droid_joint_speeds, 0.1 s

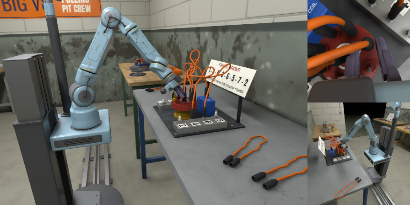R joints -17 24 -33 123 -110 11 133, 564 -153 991, 54 -46 -71, -64 -77 0, 24. Torso joints 488. Base. Camera 196 -1083 1297, 21 92 -33, 97 -23 -3

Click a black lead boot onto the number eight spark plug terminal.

[-0.78, 0.03, -0.90, 0.02, 1.78, -0.42, -1.48, 0.66, 0.000, 0.000, 0.000, 0.00]
